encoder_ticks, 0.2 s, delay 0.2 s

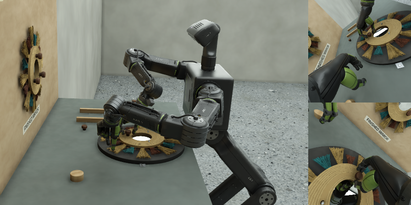R joints 102 7 -104 122 60 -89 117, 365 49 905, 0 0 -100, 100 3 0, 33, tips 16 24 124, 23 71 125, 6 72 125, -10 41 59, -22 40 53. L joints 82 72 -76 103 115 -70 -47, 431 278 942, 0 -1 -100, -27 96 0, 34, tips 15 -22 125, 24 -71 125, 6 -71 125, -10 -40 66, -21 -39 60. Torso joints 363. Base. Camera 383 1677 1580, -7 -95 -31, -100 6 6
3209,2130,870,3437,2729,1038,3376,33,16,24,124,23,71,125,6,72,125,-10,41,59,-22,40,53,2977,2863,1179,3223,3357,1256,1516,34,15,-22,125,24,-71,125,6,-71,125,-10,-40,66,-21,-39,60,363,0,0,2048

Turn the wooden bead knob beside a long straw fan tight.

3225,2308,823,3462,2713,1454,2792,34,16,23,124,24,71,125,6,71,125,-10,41,64,-21,39,59,2975,2865,1179,3222,3358,1257,1513,34,15,-22,125,24,-71,125,6,-71,125,-10,-40,66,-21,-39,60,363,0,0,2048
